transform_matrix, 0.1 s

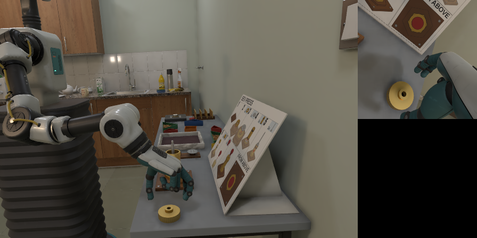R 535 -484 66, -1 0 -100, 100 -2 -1, 75, tips 15 2 125, 24 92 126, 6 91 126, -10 40 66, -21 40 59. Base. Camera 574 -1049 383, 0 98 -21, 100 -1 -5
matrix: 0.016 1.000 -0.007 0.535 1.000 -0.016 0.002 -0.484 0.002 -0.007 -1.000 0.066; gripper: 0.075; thumb: 0.015 0.002 0.125; index: 0.024 0.092 0.126; middle: 0.006 0.091 0.126; ring: -0.010 0.040 0.066; little: -0.021 0.040 0.059
base: 0.000 0.000 0.000

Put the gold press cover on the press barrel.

matrix: 0.017 1.000 -0.007 0.535 1.000 -0.017 0.001 -0.483 0.001 -0.007 -1.000 0.063; thumb: 0.015 0.001 0.124; middle: 0.006 0.092 0.126; little: -0.022 0.040 0.059
